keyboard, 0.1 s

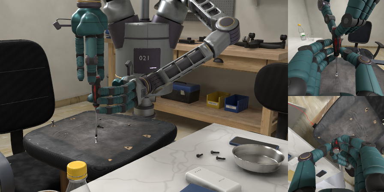R -186 234 1225, 1 100 0, -18 0 98, 37, tips 0 -34 232, 37 31 234, 0 31 234, -37 31 234. L -162 328 1238, -61 1 -80, -80 0 61, 18, tips 0 26 232, 37 -26 234, 0 -20 235, -37 -14 234. Camera 461, 0 25 97, 100 -1 0

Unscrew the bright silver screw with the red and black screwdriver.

R> x9 middle 0 -1 0 ring 0 -1 0 L> x15
